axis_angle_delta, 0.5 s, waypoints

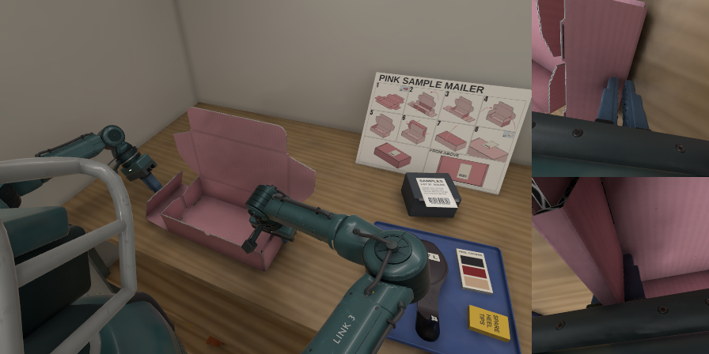R 512 -46 19, 35 -1 -94, 1 100 -1, 9. L 500 358 48, 5 -52 -85, 1 85 -52, 7. Base. Camera 22 -297 695, 66 38 -64, 45 -89 -6

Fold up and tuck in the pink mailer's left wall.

right position: 0.0 -0.1 -1.5; rotation: -0.78 -0.52 -0.36 1.2; gripper: 0.0
left position: -0.2 -3.1 3.7; rotation: 0.63 -0.69 0.34 14.4; gripper: 4.9
base: 0.0 0.0 0.0
